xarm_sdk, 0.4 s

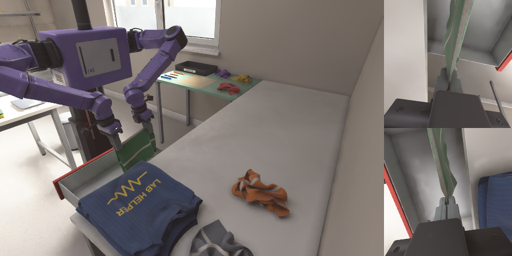R 365 -143 882, 8 15 -99, 100 2 8, 5. L 359 43 874, 7 25 -97, -100 -1 -7, 7. Base. Camera 1076 -549 1416, -52 69 -50, 79 61 0
right.set_servo_cartesian([365.4, -143.2, 882.3, 175.4, -8.4, 91.9])
right.set_gripper_position(49)
left.set_servo_cartesian([359.4, 43.4, 874.1, -175.8, 14.2, -88.3])
left.set_gripper_position(63)
base.move(0.0, 0.0, 0.0)

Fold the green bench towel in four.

right.set_servo_cartesian([400.6, -115.2, 941.0, 174.5, -8.4, 92.1])
right.set_gripper_position(65)
left.set_servo_cartesian([394.5, 72.7, 932.4, -174.9, 14.4, -88.0])
left.set_gripper_position(0)
base.move(-0.2, 0.0, 0.0)
